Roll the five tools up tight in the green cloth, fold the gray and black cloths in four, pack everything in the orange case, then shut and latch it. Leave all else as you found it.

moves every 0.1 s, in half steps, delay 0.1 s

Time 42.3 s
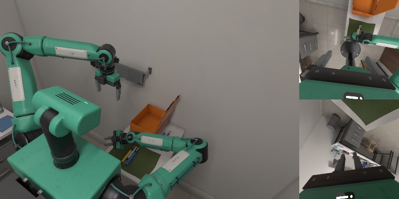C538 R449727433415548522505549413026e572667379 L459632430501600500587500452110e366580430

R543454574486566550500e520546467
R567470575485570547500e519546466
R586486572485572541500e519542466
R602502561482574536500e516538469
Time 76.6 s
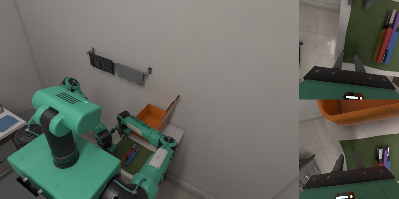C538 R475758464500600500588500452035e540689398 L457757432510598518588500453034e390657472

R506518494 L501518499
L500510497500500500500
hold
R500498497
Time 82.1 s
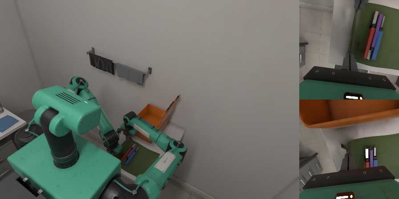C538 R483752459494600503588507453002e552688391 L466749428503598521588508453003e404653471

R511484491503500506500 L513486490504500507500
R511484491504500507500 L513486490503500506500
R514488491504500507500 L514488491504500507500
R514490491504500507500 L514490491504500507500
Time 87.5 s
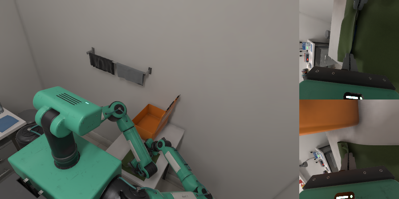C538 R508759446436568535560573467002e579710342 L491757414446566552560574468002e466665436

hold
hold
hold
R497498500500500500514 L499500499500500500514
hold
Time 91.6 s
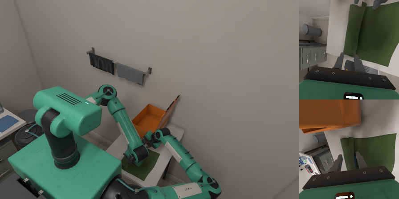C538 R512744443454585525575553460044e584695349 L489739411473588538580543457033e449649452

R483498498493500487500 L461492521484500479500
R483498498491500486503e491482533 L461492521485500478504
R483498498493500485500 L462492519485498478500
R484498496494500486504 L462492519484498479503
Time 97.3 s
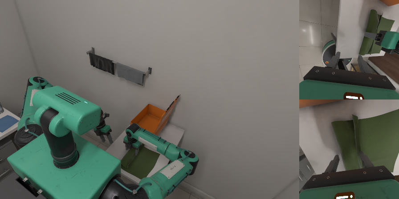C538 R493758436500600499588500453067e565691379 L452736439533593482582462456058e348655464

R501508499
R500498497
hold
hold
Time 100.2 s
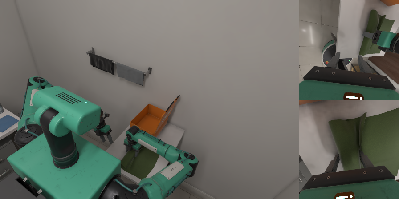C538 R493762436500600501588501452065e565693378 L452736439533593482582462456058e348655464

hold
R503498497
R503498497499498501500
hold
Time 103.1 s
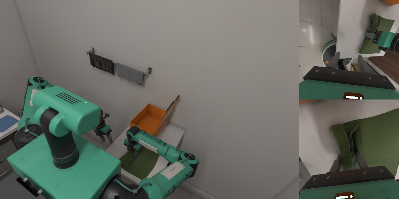C538 R494762435500600500588500453046e565693378 L452736439533593482582462456058e348655464

R501494499506500511500
R503494497506500514500
R500494497506500514500
R500494497507500515500
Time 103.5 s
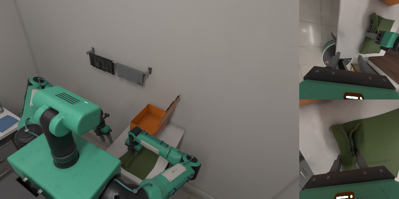C538 R494762436493600503588508453046e568694374 L452736439533593482582462456058e348655464

R500494497510500518500
R503492497510500518500
R501492496510500518500
R500492497510500518500e520506467
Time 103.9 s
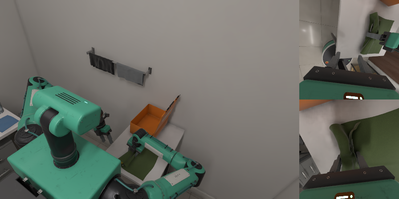C538 R494761435481598510586522453046e573697367 L452736439533593482582462456058e348655464

R501492496510500518500
R503492497512500520500
R503490497510498521500
R503490497510500521500
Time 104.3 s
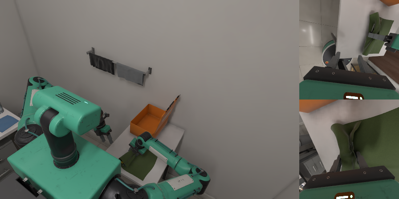C538 R494759435467593518581537456046e577699359 L452736439533593482582462456058e348655464

R503492497512500520500
R501492496512500520500
R503492497512500520500
R501494499510500518500
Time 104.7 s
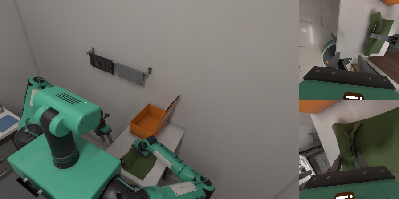C538 R495758435454585525575553459046e580702351 L452736439533593482582462456058e348655464

R500494497509498517500
R501494496507498515500
R503494497507500515500
R501496496507500515500
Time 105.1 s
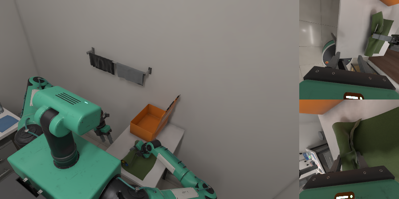C538 R495757435443576531567565464046e581705344 L452736439533593482582462456058e348655464

R503494497509500514500
R501494496509500514500
R500494497509500517500e501510479
R503496497510500518500
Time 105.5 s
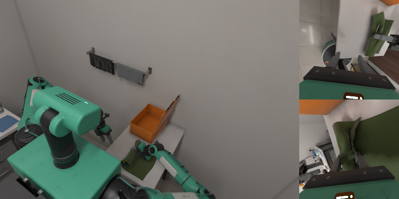C538 R496756435435568535559574468046e582707338 L452736439533593482582462456058e348655464

R504494496512500520500
R503494494512500520500
R503494497512500520500
R503494497510500518500
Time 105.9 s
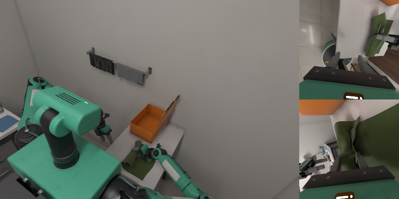C538 R497755434426555540548584474047e581711332 L452736439533593482582462456058e348655464

R501494496507498515500
R501496496506498514500
R500496497506500514500
R501496499506500508500
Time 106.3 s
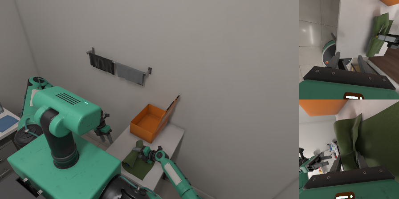C538 R497755434420543543537590479046e579717327 L452736439533593482582462456058e348655464

hold
R499498499
hold
hold
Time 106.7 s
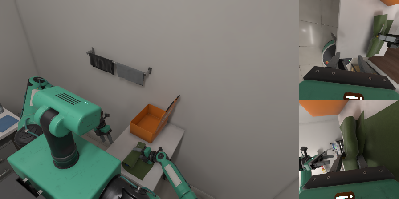C538 R497755434419539544534592481046e577719325 L452736439533593482582462456058e348655464

hold
hold
hold
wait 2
L506502473513498501509
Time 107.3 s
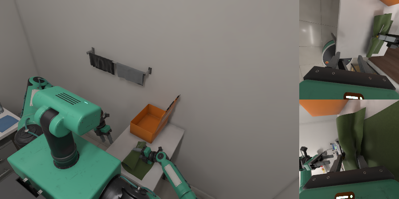C538 R497755434419539544534592481046e577719325 L452736439533593482582462456058e348655464

L514504447526494502515
L520504439528492502500
L520506439528494502507
L518506440528494502500
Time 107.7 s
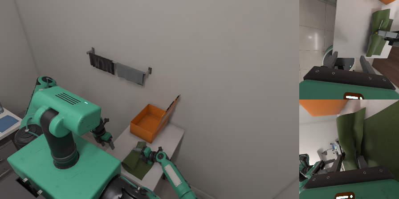C538 R497755434419539544534592481046e577719325 L456737429532595500584472454080e358656468

L519506443530494501500
L524514446527494501500
L529522450524496501505
L531526453526498502500
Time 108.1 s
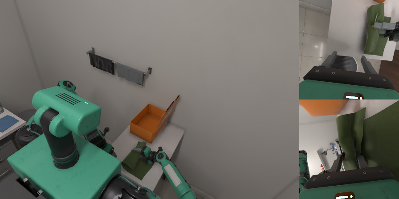C538 R497755434419539544534592481046e577719325 L461740417531593521587482453085e383663472

L531526453526498502500
L530526451526498502500
L529528453526498502505
L530528451524500501500e629532446
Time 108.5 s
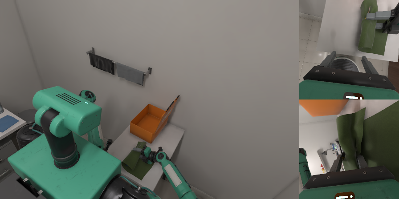C538 R497755434419539544534592481046e577719325 L468746406528588539588493452090e414675468

L529526456521500501500e626508438
L525524468516498501500e585504457
L518522484
L514522491500500500500
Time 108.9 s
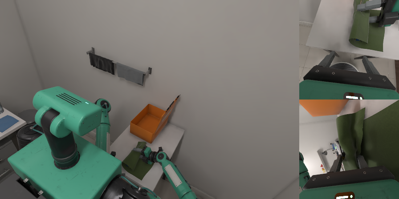C538 R498755434419538544534592482046e577719325 L475753398527582551588500453090e439680456

L514522491
L515522490
L514522488
L507512493
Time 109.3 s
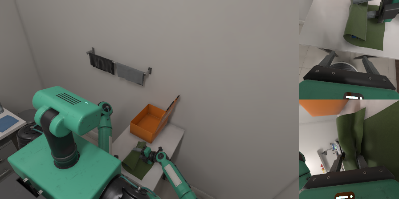C538 R498755434419539544534592481046e577719325 L479758396527582551588500453090e442683453

hold
L499498499
hold
hold
hold
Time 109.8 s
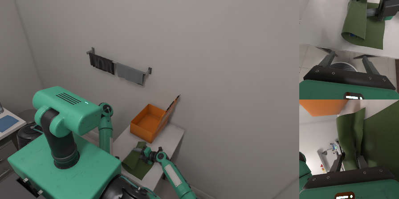C538 R498755434419539544534592481046e577719325 L480759396527582551588500453090e443684452

R494498500497500494500
R492500500494500489500
R493500502493500485500
R493500502491498483500e516468532
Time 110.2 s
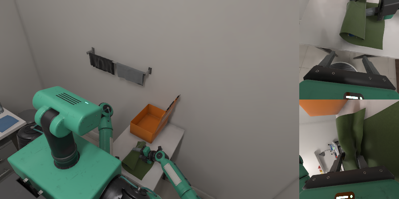C538 R497755434421544543539590479046e578717327 L480759396527582551588500453090e443684452

R493498502491498483500
R493500502491500480500
R490502502490500479500
R490500502488500480500
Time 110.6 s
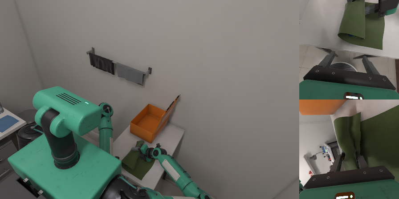C538 R496756435428558539551582473046e582710334 L480759396527582551588500453090e443684452

R492500503490500482500
R493500502493500485500
R492502500493498485500
R492500500493498485500
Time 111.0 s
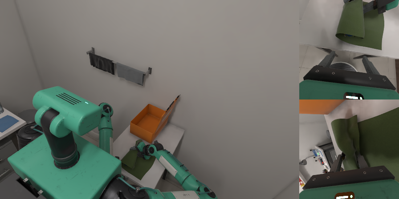C538 R495756435437569535561572467046e582705341 L480759396527582551588500453090e443684452

R493500502491500486500e496482533
R494500503491500486500
R493502502493500485500
R493502502491500483500
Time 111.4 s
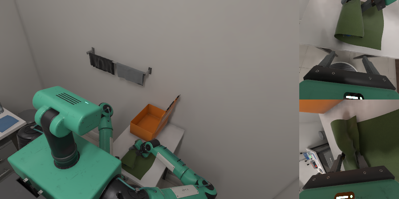C538 R493757436445578530569563463046e581702347 L480759396527582551588500453090e443684452

R493500502490500482500
R493502502491500480500
R493502502491500480500
R493504502488500480500
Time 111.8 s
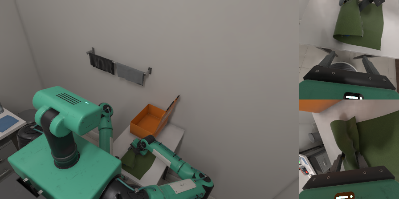C538 R492758436456587524576550459046e579699355 L480759396527582551588500453090e443684452

R493502502488500480500
R493502502490500479500
R493502502490500479500
R494504500490500482500
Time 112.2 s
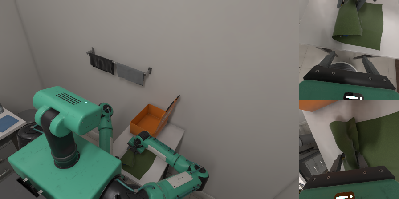C538 R491759437470594516583534455046e575697364 L480759396527582551588500453090e443684452

R494504500490498482500
R494504500490498482500
R494502500491500480500e473482543
R494502500491500480500
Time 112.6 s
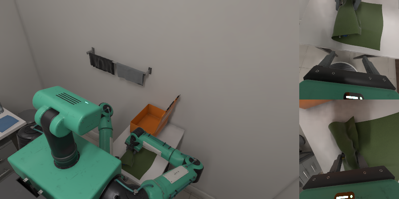C538 R490760437483598509587519454046e570694372 L480759396527582551588500453090e443684452

R496502502491500483500
R497502500491500486500
R497502497493500487500
R497502497494500489500
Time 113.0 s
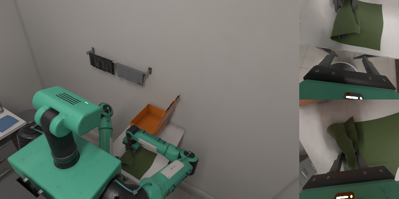C538 R490761438496600502588505453046e565691380 L479759396527582551588500453090e443684452

hold
R499500499500500497500
R500500500
hold
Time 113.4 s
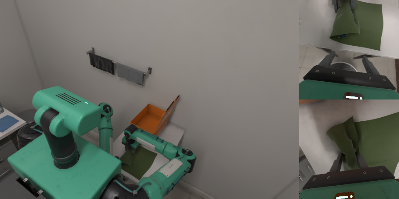C538 R490762438500600500588501452046e562691382 L479759396527582551588500453090e443684452

hold
hold
hold
hold
hold
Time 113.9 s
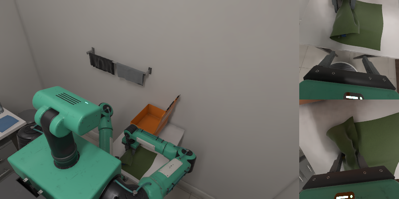C538 R490762438500600500588500452047e562691382 L479759396527582551588500453090e443684452

hold
hold
hold
hold
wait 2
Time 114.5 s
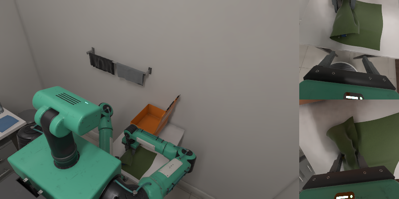C538 R490762438500600500588500452047e562691382 L479759396527582551588500453090e443684452

hold
hold
hold
hold
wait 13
